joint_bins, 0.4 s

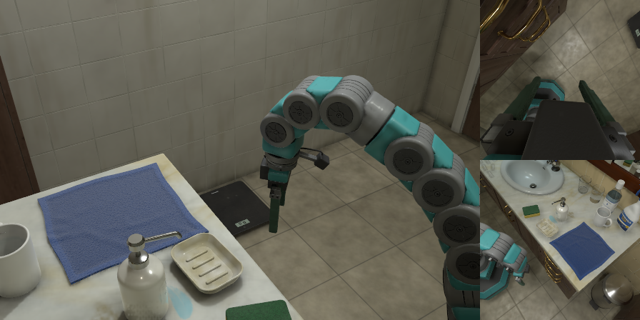R joints 6 7 5 11 -10 38 -14, 516 -136 725, 2 0 -100, 0 -100 0, 80. Torso joints 109. Camera 399 689 1457, 19 -79 -58, -97 -24 0

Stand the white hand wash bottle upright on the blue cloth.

126 119 133 129 130 121 123 255 128
